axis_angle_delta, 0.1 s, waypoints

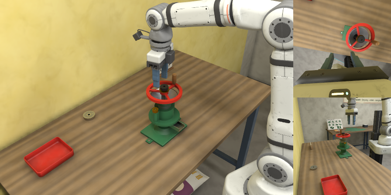R 226 -411 1151, 1 1 -100, -82 -57 -1, 54. Base. Camera 644 321 1709, -35 -72 -60, -89 46 -3

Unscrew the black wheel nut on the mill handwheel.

position: -5.4 -6.7 -1.9; rotation: 0.02 0.09 -1.00 6.7
base: 0.1 0.0 0.0
